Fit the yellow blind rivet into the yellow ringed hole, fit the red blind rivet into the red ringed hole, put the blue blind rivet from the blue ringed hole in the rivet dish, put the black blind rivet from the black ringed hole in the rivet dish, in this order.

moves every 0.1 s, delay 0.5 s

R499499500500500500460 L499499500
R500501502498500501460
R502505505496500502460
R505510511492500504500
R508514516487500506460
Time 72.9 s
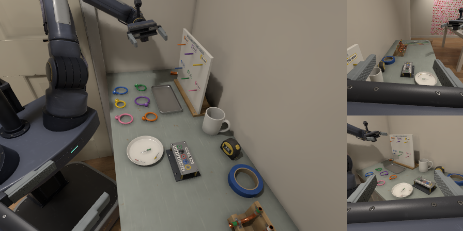C543 R468578292543507590590502456110e383528260 L488570429542507410410513459110e400529453

R509517519484500508460
R510518520483500508460
R510519520483500508460
R510519520483500508460
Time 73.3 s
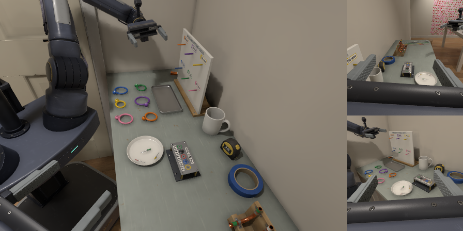C543 R469580293543512589590502456100e383528260 L488570429542507410410513459110e400529453

R511519521482500509473
R511518521483500509500
R511519521483500508500
R510519520483501508500
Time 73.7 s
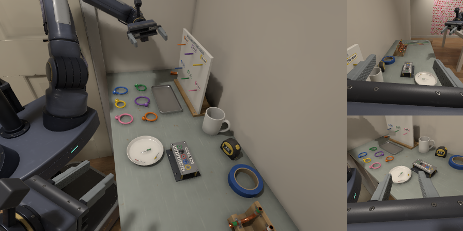C543 R474588302540537584590501456043e385524265 L488570429542507410410513459110e400529453

R510519521482500508500
R510518521482500509500
R511519521483500509500
R511519520483500508500
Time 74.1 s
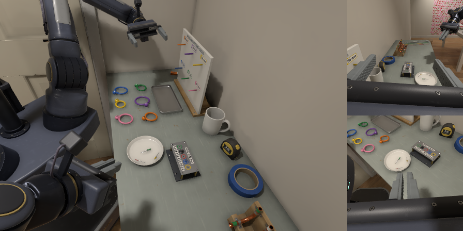C543 R478596311534563570590500457007e389521272 L488570429542507410410513459110e400529453

R510519520483500508500
R510518521483500508500
R510519521483500509500
R510519520483500509500
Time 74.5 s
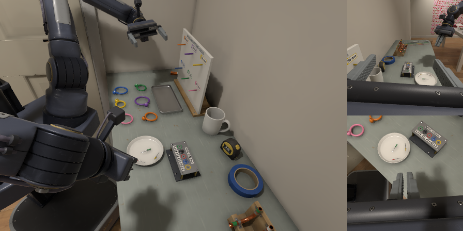C543 R483605321525583550590499457007e398520282 L488570429542507410410513459110e400529453

R511519520483500509500
R510519520483500508500
R510519521483499508500
R510519521483499509500
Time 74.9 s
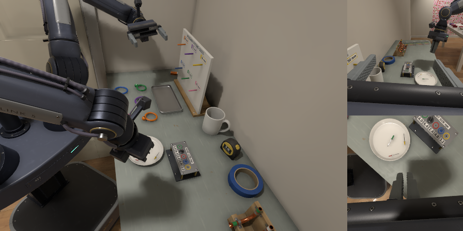C543 R488614330514595527590499457007e410521297 L488570429542507410410513459110e400529453

R511519520483500509500
R511519521483500508500
R510520520484499508500
R508520516485499508500
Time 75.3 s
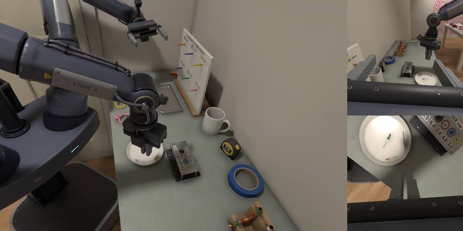C543 R493622340501600501591499458007e422528317 L488570429542507410410513459110e400529452

R505517510487500507500
R502512505492500504500
R500506501496500502500
R499502500
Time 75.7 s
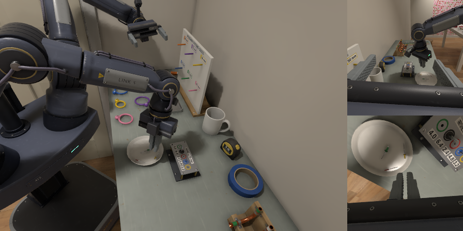C543 R497631349489596475591499458007e433545337 L488570429542507410410513459110e400529452

hold
hold
hold
hold
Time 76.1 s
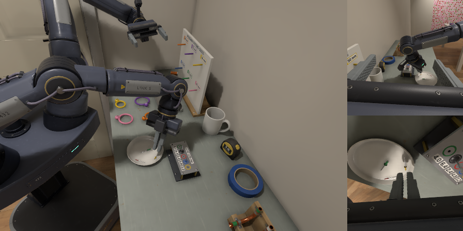C543 R500638354481589459591500459007e440566347 L488570429542507410410513459110e400529452

hold
R498499499
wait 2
R498500500
R497508501
R496516501500501499500
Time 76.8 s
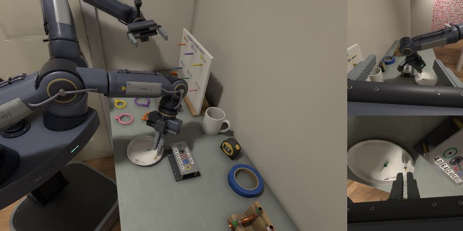C543 R500638354481589459591500459007e440568348 L488570429542507410410513459110e400529452

R497516501
R498510500500501500500
R499505500
R498501500
R496500501
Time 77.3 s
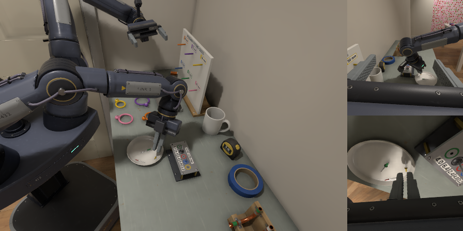C543 R499639354481589459591500459007e440568348 L488570429542507410410513459110e400529452

R495499501
R496498501
R499496500500501500500
R501497498500506500500
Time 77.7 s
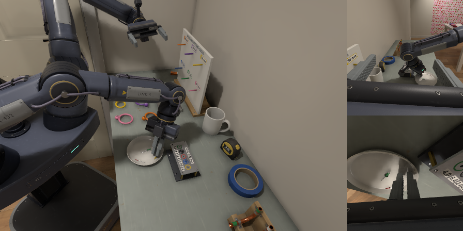C543 R498645354481589459590500457007e441570348 L488570429542507410410513459110e400529452

R503500497500511500500
R502503498500509500500
R500505499
hold
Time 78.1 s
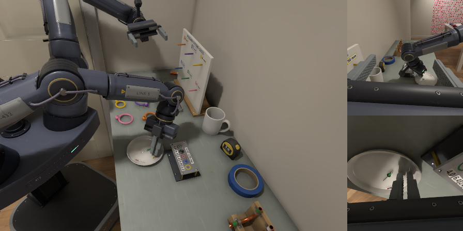C543 R497645354481589459590500457007e440568349 L488570429542507410410513459110e400529452

hold
hold
hold
R499499499500500500497
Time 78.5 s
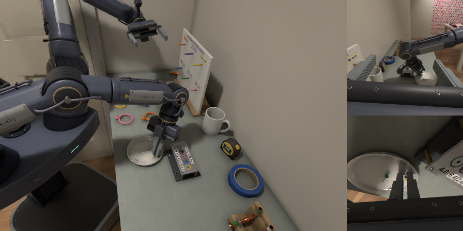C543 R499645354476589461585500447007e442573347 L488570429542507410410513459110e400529452

hold
hold
hold
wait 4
R498499500500500500508
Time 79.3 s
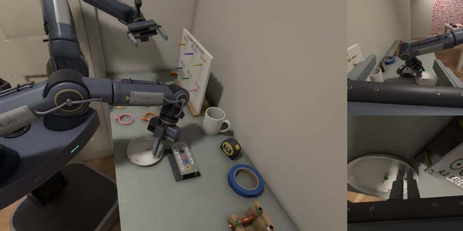C543 R499645354476589461585500447006e443574347 L488570429542507410410513459110e400529452

hold
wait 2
R499500499
hold
hold
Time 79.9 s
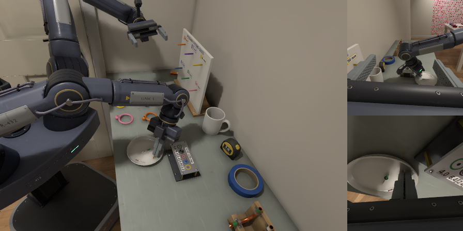C543 R499645354476589461585500447001e442574347 L488570429542507410410513459110e400529452

R499499499500500500497
hold
hold
hold
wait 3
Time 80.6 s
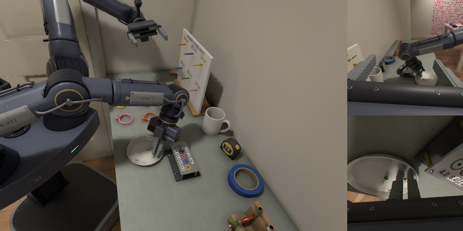C543 R499645354476589461585500447008e443574347 L488570429542507410410513459110e400529452

hold
hold
R498495500501500499500
R499490500501500498500
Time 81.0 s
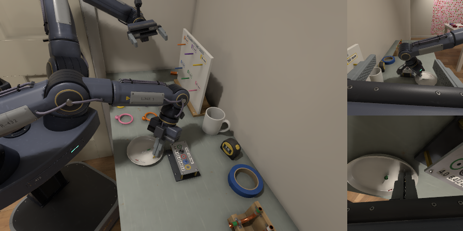C543 R499645354476589461585500447001e443574347 L488570429542507410410513459110e400529452

R500484499504500496500
R501482497507501494500 L499500498
R503483494510501490500 L501504493503500500500
R505488493512501488500 L504510486507499500500
R507490492513502487500 L508519474512498500500
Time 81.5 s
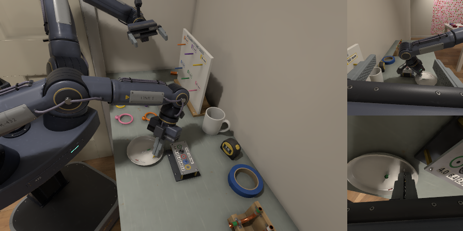C543 R499644354476589462585500447001e442573347 L488570429542507410410513459110e400529452

R507493491514502487500 L512526464516498500500
R507493491514501487500 L514530459518498500500
R507493491513501488500 L515531459519498500500
R507492492514502488500 L515532459519499500500
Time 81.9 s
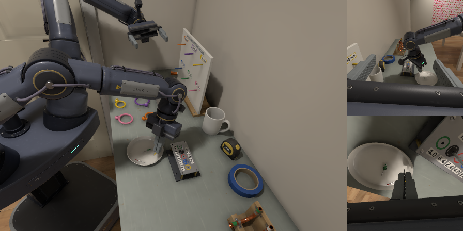C543 R500638352486595473584497446001e439559343 L489572427542510410410514459110e401528452

R508493491514502488500 L515532458519499501500
R508493490514501488500 L515532458519498501500
R507493491514501488500 L515531458517498501500
R507492491514502488500 L515531457511496502500
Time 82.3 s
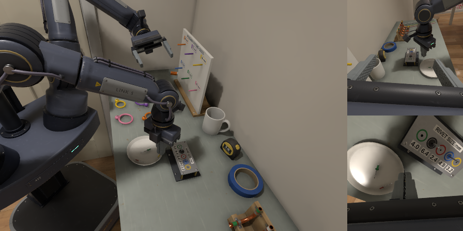C543 R504635349504600494582494443001e434544333 L495583412545531416411523461110e405522444

R507493491514502488500 L515531457504493503500
R506494491514501489500 L513529461497490505500
R506494492513501490500 L513527465492489505500
R506493493513501490500 L514527464489489505500e552507448
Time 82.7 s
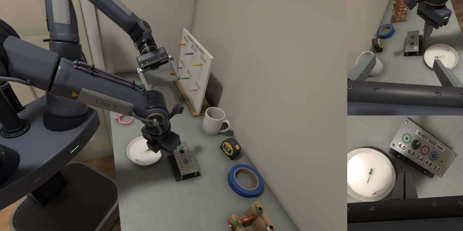C543 R508632345521597515580493440001e430536320 L503598394545554429411531467110e414518437

R506493492513501489500 L516529462488488506500e554516449
R507493491514501488500 L516530461487487506500e551522449
R507494491515500488500 L515529461487488505500e546528450
R507494491515500489500 L512524467489490504500
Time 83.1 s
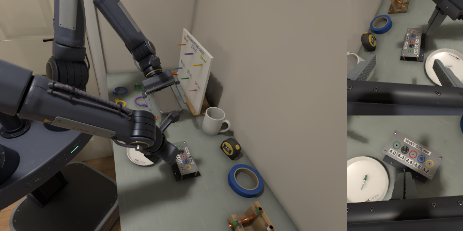C543 R511629341536586535577493436001e428534304 L510612376548559435413526459110e433514421

R508494493515501489500 L509515478492493503500
R510497496515501489500 L505507489495496501500
R514502498514500489500 L501501496498499500500
R513505501512500491500 L500499499
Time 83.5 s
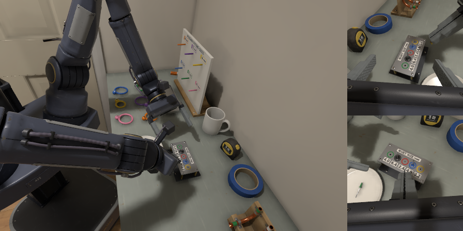C543 R515627338550571551575495434001e427539285 L518625360555552434420509441110e456519400

R510506502508500494500
R506503502504500496500
R501501501502500498500
hold
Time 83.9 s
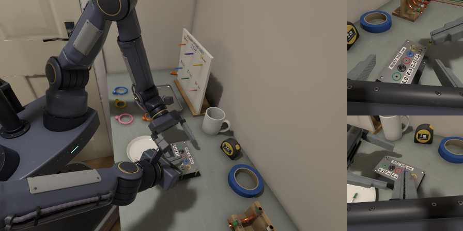C543 R519625336559549564574498432001e427557262 L521631352559547434425500434110e467528388

hold
L499499500
hold
hold
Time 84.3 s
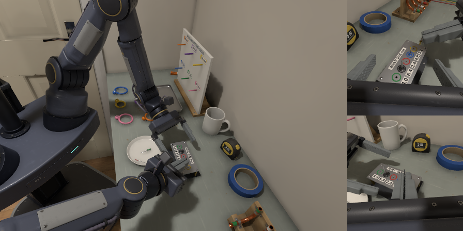C543 R524627336563538568574500432001e428575254 L521631352558547434425500434110e468528388

R500499501 L498498500
hold
R499499501
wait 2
R503504501
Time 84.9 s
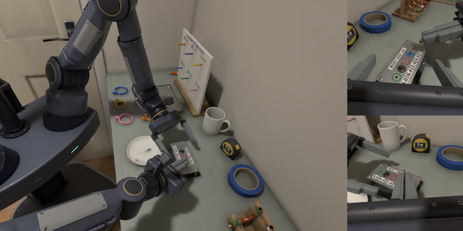C543 R524628336563537568574500432001e428576253 L521631352558547434425500434110e468528388

R506509502
R505510502
R502508501
R501504500
hold
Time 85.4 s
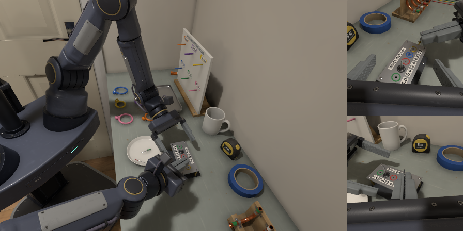C543 R524628337563537568574500432001e428576254 L521631352558547434425500434110e467528388

hold
hold
hold
R499500500
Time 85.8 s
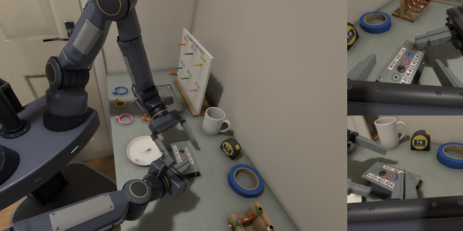C543 R526632337563537568574500432001e430580255 L521631352558547434425500434110e467528388

R499501500
R499502500
hold
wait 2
R499500500
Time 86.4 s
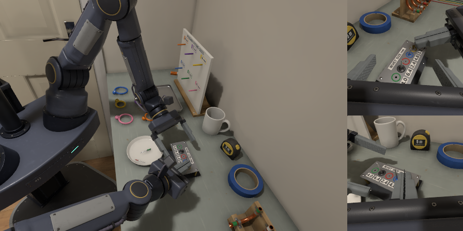C543 R526632337563537568574500432001e430580255 L521631352558547434425500434110e467528388

R499501500
R499502500
R499503500
R499503500
R499502500500500500507
R499501500
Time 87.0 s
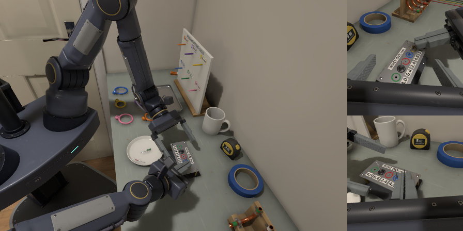C543 R526633337563537568574500432001e430581255 L521631352558547434425500434110e467528388

hold
hold
hold
hold
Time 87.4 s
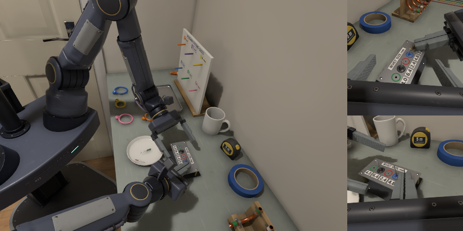C543 R526635337563537568574500432001e431582255 L521631352558547434425500434110e467528388

hold
hold
R497497498 L498497502
R493494495499499500500 L496494503500500502500
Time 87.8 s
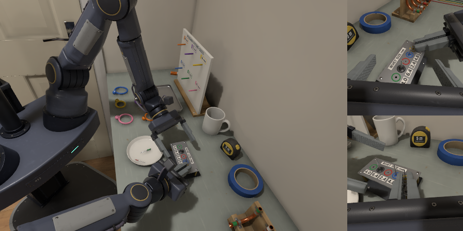C543 R526635337563537568574500432007e431583255 L521631352558547434425500434110e467528388

R488488491497495501500e492482496 L494490505502499506500
R483482487495491503540e489469498 L492488507505499509500
R476477484494487504540 L491486509507498513500
R472477483493484504540 L491487509508498516500
R472484482494484503540 L491490507508498516500
R471492481495485503540 L491494504508497514500
R471500481496485503540 L489498501508496514460e486494498
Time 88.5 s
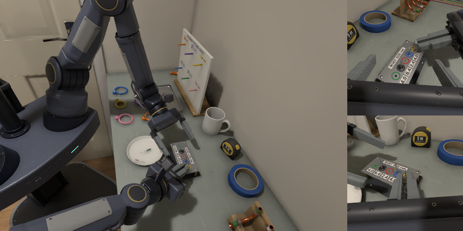C543 R524633335561539569576499435007e429579253 L520629353557550434425498434110e464525391

R471507481497483503540 L484502498508496515460e487494480
R475511485498485502540 L482506496509496516460
R483511490499490501537 L481508495510495517500
R491508495500494501500 L480508496511495517460
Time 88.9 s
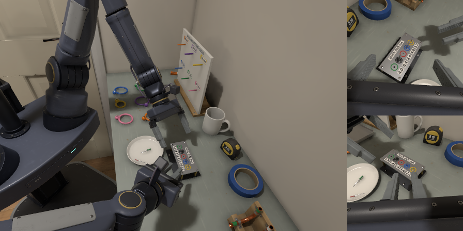C543 R513624327543549576588498452030e422565253 L516624356545567442428488431110e451517403

L481507496511495515460
R498500501 L481507496511495515460
L481507496511494515460e492512454
L481508496511494515460e493515455
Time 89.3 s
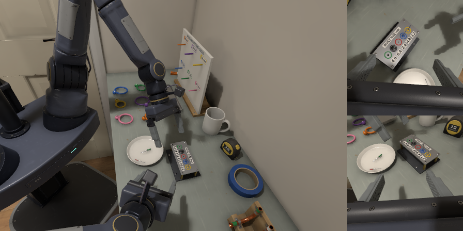C543 R502626319523554581596499473087e419564250 L511625355531582452436481426106e446514397

L481508495511495515500
L481507495512495515500
L481507495512494514500
L482507495512495513500
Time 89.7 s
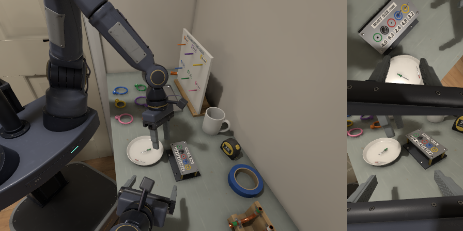C543 R500629317518554582598500478110e420566250 L503628353513594468447479418048e441516378

L481507495512495513500
L482509496513495513500
L484510497513495513500e507526473
L489510498510496510500e506526475
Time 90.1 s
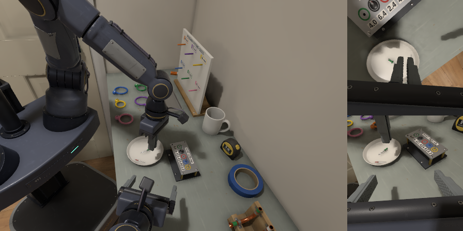C543 R500629317518554582598500478110e419566250 L495631350492598485459483411007e439523361

L494509499507497507500e504522480
L497506500504498504500e504515488
L498503501e502507495
hold
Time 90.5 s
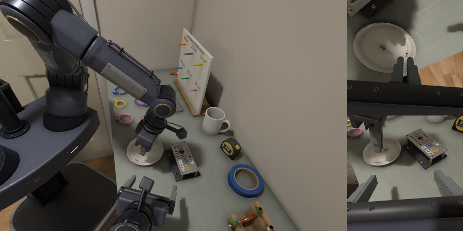C543 R500629317518554582598500478110e419566250 L487635348472596501469492405007e441531349

hold
hold
hold
hold
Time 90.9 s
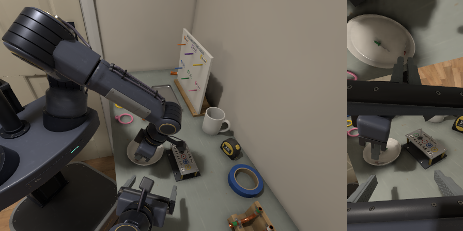C543 R500629317518554582598500478110e419566250 L484639347461591511474500403007e442540341

L501499501
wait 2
L499500501
hold
L500501501
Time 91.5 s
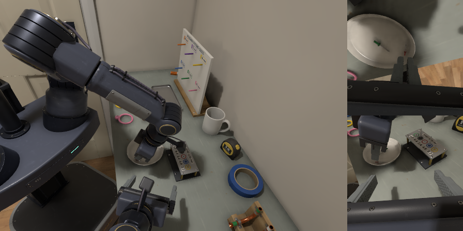C543 R500629317518554582598500478110e419566250 L484639347461591511474500403007e442540340

L503507502
L506512503
L505512503
L502509502
L500505501
L500502501
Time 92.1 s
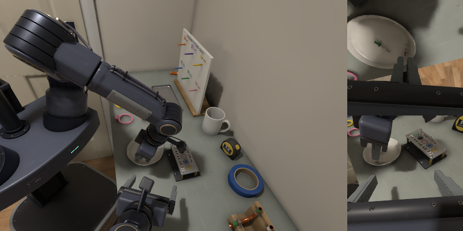C543 R500629317518554582598500478110e419566250 L484639347461591511474500403007e443541340

L500501503
L501501505
L500499504
L499497502500501500500
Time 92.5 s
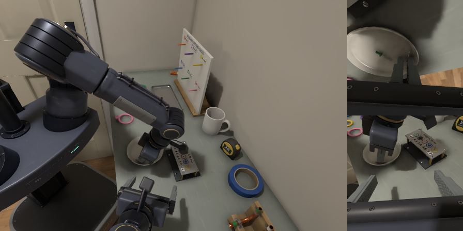C543 R500629317518554582598500478110e419566250 L486644348460591511475500403007e446544339

L499497499500507500500
L498499497500512500500
L498503497500509500500
L499505499
